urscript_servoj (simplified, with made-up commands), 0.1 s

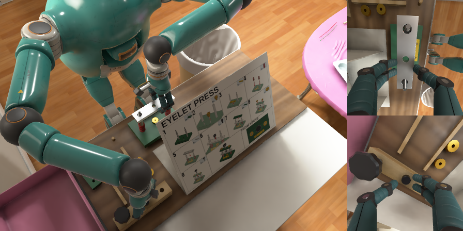R joints 118 60 -82 70 99 -88 -91, 637 -239 88, 0 0 -100, -59 80 0, 30, tips 0 -24 145, 12 24 147, -12 23 147. L joints 138 44 -85 107 -70 81 -89, 416 -28 150, 0 -4 -100, -100 0 0, 30, tips 0 24 145, 12 -23 146, -12 -23 146. Torso joints 346. Base. Camera 834 -287 900, -40 31 -86, 60 80 1
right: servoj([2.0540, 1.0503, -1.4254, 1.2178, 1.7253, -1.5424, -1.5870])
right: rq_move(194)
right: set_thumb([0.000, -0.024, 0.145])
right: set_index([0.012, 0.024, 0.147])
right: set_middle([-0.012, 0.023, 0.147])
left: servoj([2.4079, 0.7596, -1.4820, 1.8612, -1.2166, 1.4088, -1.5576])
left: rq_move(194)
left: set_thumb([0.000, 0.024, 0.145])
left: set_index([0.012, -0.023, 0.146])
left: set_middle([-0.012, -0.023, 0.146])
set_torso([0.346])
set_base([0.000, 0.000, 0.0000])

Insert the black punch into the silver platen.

right: servoj([2.0560, 1.0504, -1.4249, 1.2171, 1.7256, -1.5440, -1.5873])
right: rq_move(192)
right: set_middle([-0.012, 0.024, 0.147])
left: servoj([2.3977, 0.7533, -1.5174, 1.8771, -1.2417, 1.3680, -1.5492])
left: rq_move(224)
left: set_thumb([0.000, 0.004, 0.137])
left: set_index([0.012, -0.008, 0.141])
left: set_middle([-0.012, -0.007, 0.141])
set_torso([0.345])
